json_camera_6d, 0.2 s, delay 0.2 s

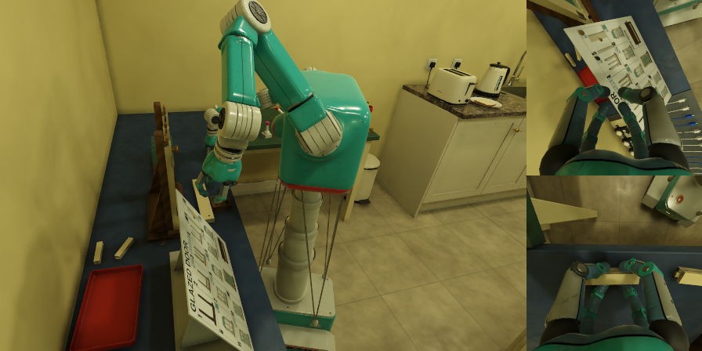R -255 -99 1602, -7 83 55, -46 46 -76, 22, tips 0 -17 123, 18 0 123, 0 18 123, -19 0 123. L -119 39 739, -34 67 66, 86 -7 51, 19, tips 0 16 123, 17 0 123, 0 -16 123, -17 0 123. Base. Camera 1585, 7 -83 -55
{"right": {"position": [-0.255, -0.099, 1.602], "rotation": [0.885, 0.303, -0.353, -0.461, 0.461, -0.759], "gripper": 0.022, "thumb": [0.000, -0.017, 0.123], "index": [0.018, 0.000, 0.123], "middle": [0.000, 0.018, 0.123], "ring": [-0.019, 0.000, 0.123]}, "left": {"position": [-0.119, 0.039, 0.739], "rotation": [-0.388, -0.741, 0.549, 0.855, -0.067, 0.514], "gripper": 0.019, "thumb": [0.000, 0.016, 0.123], "index": [0.017, 0.000, 0.123], "middle": [0.000, -0.016, 0.123], "ring": [-0.017, 0.000, 0.123]}, "base": [0.000, 0.000, 0.000]}

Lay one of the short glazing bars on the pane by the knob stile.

{"right": {"position": [-0.254, -0.113, 1.592], "rotation": [0.885, 0.303, -0.353, -0.461, 0.461, -0.759], "gripper": 0.006, "thumb": [0.000, -0.002, 0.114], "index": [-0.004, 0.000, 0.110], "middle": [0.000, -0.005, 0.109], "ring": [0.004, 0.000, 0.109]}, "left": {"position": [-0.119, 0.039, 0.739], "rotation": [-0.388, -0.741, 0.549, 0.855, -0.067, 0.514], "gripper": 0.019, "thumb": [0.000, 0.016, 0.123], "index": [0.018, 0.000, 0.123], "middle": [0.000, -0.017, 0.123], "ring": [-0.017, 0.000, 0.123]}, "base": [0.000, 0.000, 0.000]}
